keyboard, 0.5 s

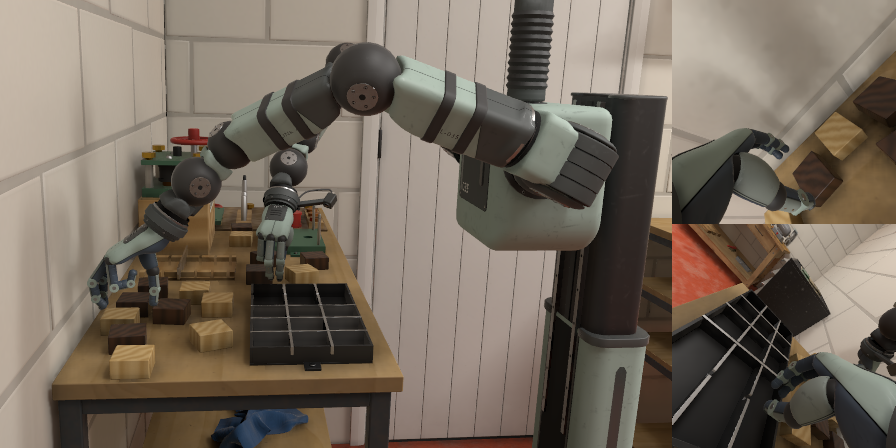R -91 336 1108, -4 100 -6, -14 -7 -99, 13, tips 13 26 105, 20 53 105, 5 52 105, -8 34 53. L -291 328 924, 0 100 0, 97 0 23, 57, tips 13 -7 106, 20 -76 106, 5 -77 105, -8 -34 54. Base. Camera 404, 1 22 98, 100 -3 0

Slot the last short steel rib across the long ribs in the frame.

R> a56 r1 w56 e21 l1 ring 0 -1 1 L> a3 f24 z13
